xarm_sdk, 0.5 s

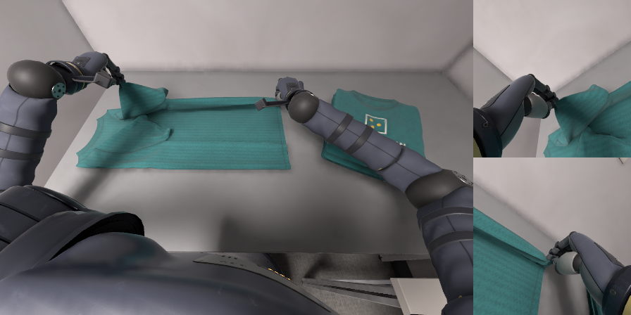R 654 29 68, 44 13 -89, 85 25 46, 0, tips 14 56 118, 20 55 125, 2 57 125, -12 51 122, -27 53 109. L 472 501 161, 44 13 -89, -85 -25 -46, 0, tips 14 -51 120, 22 -55 126, 4 -51 124, -13 -47 122, -27 -49 109. Base. Head 17 57. Camera 117 21 491, 52 16 -84, 29 -96 0
right.set_servo_cartesian([654.2, 28.9, 67.5, 152.7, 0.1, 106.4])
right.set_gripper_position(0)
right.move_thumb(13.5, 55.9, 117.9)
right.move_index(20.1, 55.1, 124.8)
right.move_middle(2.0, 56.9, 125.2)
right.move_ring(-12.0, 51.0, 121.6)
right.move_little(-27.5, 53.2, 109.4)
left.set_servo_cartesian([472.2, 500.5, 161.3, -152.7, 0.2, -73.4])
left.set_gripper_position(0)
left.move_thumb(13.9, -50.6, 120.0)
left.move_index(21.6, -54.6, 126.2)
left.move_middle(4.2, -51.3, 123.9)
left.move_ring(-12.5, -47.0, 121.8)
left.move_little(-27.1, -49.5, 109.3)
base.move(0.0, 0.0, 0.0)
head.move(17.1, 57.4)

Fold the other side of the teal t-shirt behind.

right.set_servo_cartesian([651.6, 28.7, 67.0, 152.7, 0.1, 106.4])
right.move_thumb(19.3, 75.8, 104.9)
right.move_index(19.6, 35.8, 115.4)
right.move_middle(5.0, 45.8, 120.0)
right.move_ring(-12.0, 50.9, 121.6)
right.move_little(-27.4, 53.2, 109.4)
left.set_servo_cartesian([464.9, 498.5, 158.9, -152.2, 0.2, -73.4])
left.move_thumb(19.6, -75.5, 104.0)
left.move_index(19.3, -30.7, 114.5)
left.move_middle(4.2, -43.7, 119.6)
left.move_little(-27.9, -50.3, 109.3)
base.move(0.1, 0.0, 0.0)
head.move(17.0, 57.4)
